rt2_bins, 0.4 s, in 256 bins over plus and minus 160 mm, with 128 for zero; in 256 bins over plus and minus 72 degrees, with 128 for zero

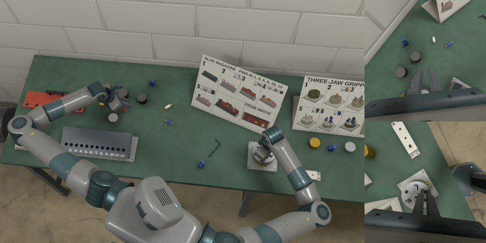R 585 -221 90, 0 0 -100, -94 33 0, 9. L 533 474 121, 36 -21 -91, -50 -86 0, 19. Base. Camera -92 -252 1846, 35 23 -91, 46 -89 -5

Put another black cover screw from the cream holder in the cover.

0 127 127 126 128 128 189 208 128 128 128 128 128 128 217 128 128 128
